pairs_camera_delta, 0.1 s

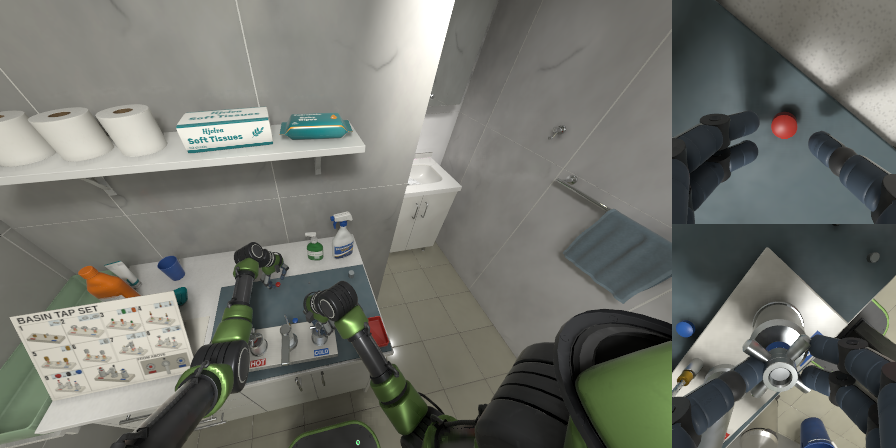R -52 330 729, 0 75 66, 82 37 -43, 25, tips 0 -20 144, 12 25 146, -12 19 146. L -251 240 954, -3 74 67, 72 -46 53, 34, tips 0 26 145, 12 -25 146, -12 -25 146. Base. Camera 1792, 0 -72 -69

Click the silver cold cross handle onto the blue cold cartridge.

R: position x=+0 y=+1 z=+1 rotation rx=-0.8 ry=+0.9 rz=-0.9 grip=-16 thumb thumb_x=+0 thumb_y=+36 thumb_z=-22 index index_x=+0 index_y=-35 index_z=-16 middle middle_x=+0 middle_y=-29 middle_z=-13 | L: position x=+0 y=+0 z=+0 grip=+1 thumb thumb_x=+0 thumb_y=+0 thumb_z=+0 index index_x=+0 index_y=+0 index_z=+0 middle middle_x=+0 middle_y=+0 middle_z=+0 | base forward=+0 left=+0 turn_left=+0.0
